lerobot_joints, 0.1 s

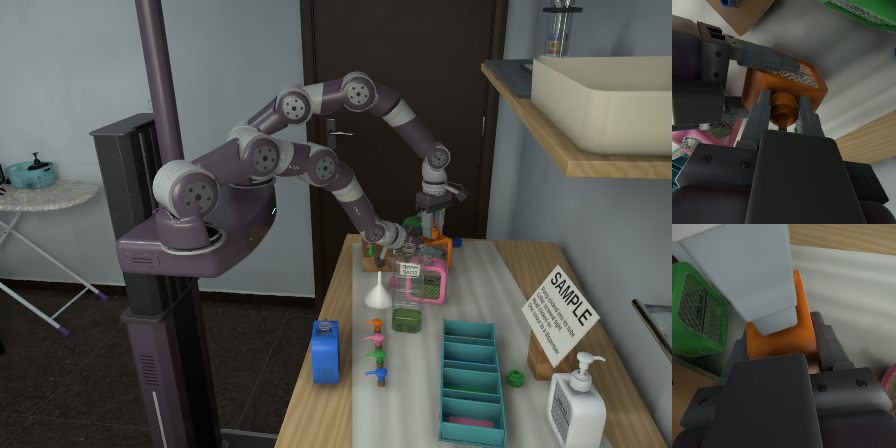R joints -47 74 23 51 22 -29 -14, 546 276 84, 71 50 -50, 57 -82 0, 58. L joints 11 54 14 70 0 43 125, 551 284 138, 0 0 -100, 70 72 0, 31. Torso joints 842. Base. Camera 518 -1069 742, -16 90 -40, 99 17 -3
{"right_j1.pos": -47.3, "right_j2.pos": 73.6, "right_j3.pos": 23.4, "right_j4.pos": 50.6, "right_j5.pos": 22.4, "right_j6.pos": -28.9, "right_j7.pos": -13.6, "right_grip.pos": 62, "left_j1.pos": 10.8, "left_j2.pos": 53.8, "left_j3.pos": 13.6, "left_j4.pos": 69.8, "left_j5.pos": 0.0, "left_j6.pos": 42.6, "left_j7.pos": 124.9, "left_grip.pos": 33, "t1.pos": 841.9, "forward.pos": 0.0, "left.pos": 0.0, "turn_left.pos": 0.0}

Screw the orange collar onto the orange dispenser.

{"right_j1.pos": -47.3, "right_j2.pos": 73.5, "right_j3.pos": 23.5, "right_j4.pos": 50.7, "right_j5.pos": 22.4, "right_j6.pos": -29.1, "right_j7.pos": -13.5, "right_grip.pos": 51, "left_j1.pos": 11.0, "left_j2.pos": 53.9, "left_j3.pos": 13.8, "left_j4.pos": 69.5, "left_j5.pos": 0.1, "left_j6.pos": 42.7, "left_j7.pos": 95.9, "left_grip.pos": 22, "t1.pos": 841.8, "forward.pos": 0.0, "left.pos": 0.0, "turn_left.pos": 0.0}
